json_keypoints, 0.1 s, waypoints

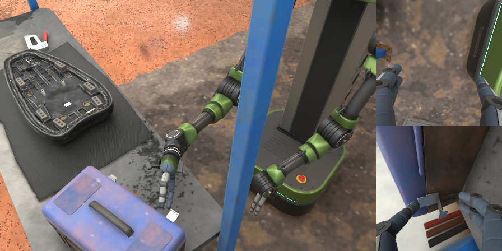R 848 -98 697, 78 50 -39, -33 -20 -92, 70, tips 0 -44 145, 12 43 147, -12 43 147. L 410 69 322, 0 0 -100, -100 0 0, 126, tips 0 75 145, 12 -74 147, -12 -74 147. Camera 1211 328 1679, -50 -44 -74, -66 75 0
{"right": {"points": [755.0, -157.5, 743.6, 862.9, -88.7, 738.7, 833.2, -106.5, 655.9], "thumb": [0.0, -44.1, 145.1], "index": [11.5, 42.8, 146.8], "middle": [-11.5, 42.8, 146.7]}, "left": {"points": [409.8, 68.6, 441.6, 336.5, 68.7, 321.8, 482.6, 68.7, 321.5], "thumb": [0.0, 75.2, 145.4], "index": [11.5, -74.1, 146.5], "middle": [-11.5, -74.1, 146.5]}}

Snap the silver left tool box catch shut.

{"right": {"points": [757.9, -124.9, 739.4, 864.7, -54.3, 739.2, 838.2, -70.9, 655.7], "thumb": [0.0, -43.3, 144.9], "index": [11.5, 43.1, 146.8], "middle": [-11.5, 43.2, 146.8]}, "left": {"points": [409.2, 68.1, 441.7, 336.1, 68.2, 321.8, 482.2, 68.1, 321.7]}}
